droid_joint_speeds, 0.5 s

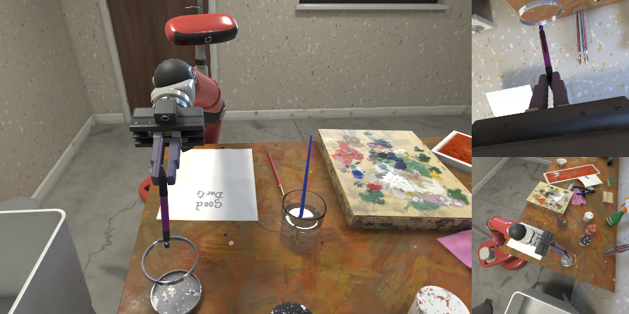R joints 8 18 -60 52 35 45 -17, 499 -444 1108, 68 -68 -28, 71 70 0, 9. Torso joints 187. Camera 792 -631 1367, -54 63 -56, 76 65 1

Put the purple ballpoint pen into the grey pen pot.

[0.11, 0.10, 0.07, 0.01, 0.04, 0.11, -0.01, 1.00, 0.000]
